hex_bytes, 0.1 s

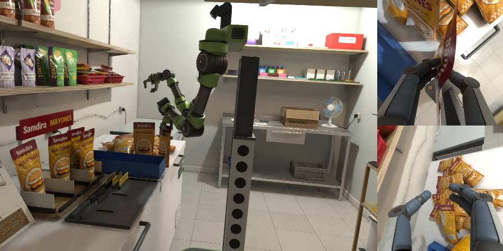R -299 124 2304, -41 63 66, 89 43 15, 34, tips 0 -26 146, 12 25 146, -12 25 146. L -138 405 1997, -23 93 29, 80 0 61, 0, tips 0 5 144, 12 -8 148, -12 -8 149. Base. Camera 1477, 1 17 99, 100 -6 0

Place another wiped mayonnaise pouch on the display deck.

800800800800800800BA68008008008008008008008008008567FD72B800800800FFF800800800800800800800800800800800800
